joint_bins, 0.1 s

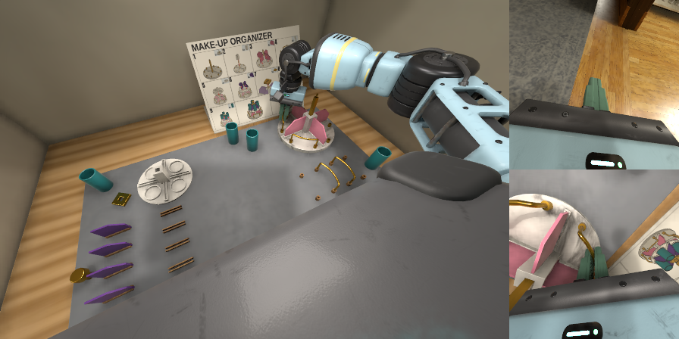R joints 114 43 -95 68 -89 81 -113, 620 -355 860, 2 2 -100, 67 74 3, 5. L joints 30 19 -114 39 -85 45 -155, -161 267 388, -82 0 -57, 0 100 0, 0. Torso joints 397. Base. Head -25 56. Camera 182 -30 1288, 51 -24 -83, -42 -91 0

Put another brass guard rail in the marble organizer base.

127 128 128 128 128 127 128 0 128 128 128 128 128 128 128 1 128 128 128 128 128 128
